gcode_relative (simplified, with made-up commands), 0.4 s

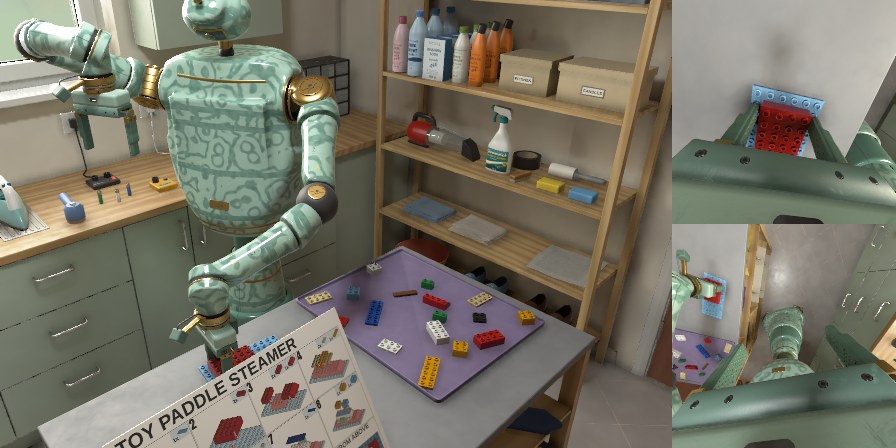R 403 -84 446, 0 0 -100, 0 -100 0, 110. L 530 209 25, 0 0 -100, -56 -83 0, 70. Base. Camera 1313 773 838, -83 -31 -45, -35 94 -1

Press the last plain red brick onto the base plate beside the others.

T2 G91 G1 X-17.3 Y29.9 Z34.1 A-0.4 B0.1 C4.4 S69.6
